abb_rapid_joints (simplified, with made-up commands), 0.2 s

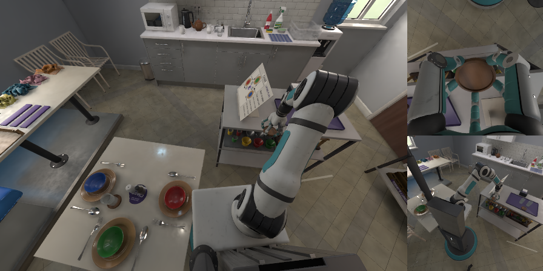R joints 34 37 95 0 47 -50, 536 -315 236, 0 0 -100, 96 29 0, 77, tips 0 -46 147, 45 -15 146, 28 38 147, -28 38 147, -44 -14 146. Torso joints 751. Base. Head -5 54. Camera 17 177 947, 58 -5 -81, -9 -100 0
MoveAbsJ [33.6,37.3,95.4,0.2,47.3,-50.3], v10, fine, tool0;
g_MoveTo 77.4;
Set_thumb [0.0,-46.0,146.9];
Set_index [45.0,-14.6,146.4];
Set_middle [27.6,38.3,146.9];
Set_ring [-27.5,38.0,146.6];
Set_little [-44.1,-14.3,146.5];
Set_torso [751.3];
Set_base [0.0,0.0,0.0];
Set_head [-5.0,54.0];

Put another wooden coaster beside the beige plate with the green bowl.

MoveAbsJ [33.6,37.3,95.4,0.2,47.3,-50.4], v500, fine, tool0;
g_MoveTo 62.5;
Set_thumb [0.0,-40.6,145.7];
Set_index [39.5,-12.7,145.2];
Set_middle [23.4,32.1,145.3];
Set_ring [-23.7,32.3,145.1];
Set_little [-38.6,-12.5,145.0];
Set_base [-22.4,29.0,5.5];
